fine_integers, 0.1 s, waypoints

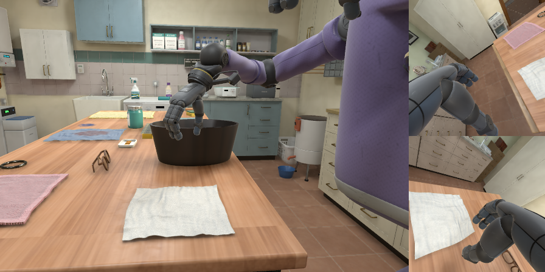R 451 -376 146, 1 -1 -100, 94 34 1, 47, tips 17 9 105, 26 72 107, 7 72 107. L 411 -50 355, 0 0 -100, -100 0 0, 83, tips 17 11 104, 26 -92 107, 7 -92 107. Camera 647 181 274, -39 -89 -23, -92 40 2
45100,-37581,14565,18016,25558,-13,4739,1656,868,10545,2632,7167,10667,718,7167,10667,41076,-4957,35469,22218,-22194,-58,8260,1678,1078,10424,2632,-9182,10655,718,-9182,10654

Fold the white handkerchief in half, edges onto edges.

46179,-37051,14079,18249,25405,-11,4686,1626,879,10566,2632,7090,10639,718,7091,10639,41073,-4962,35501,22219,-22197,-33,8260,1678,1078,10424,2632,-9182,10655,718,-9182,10655
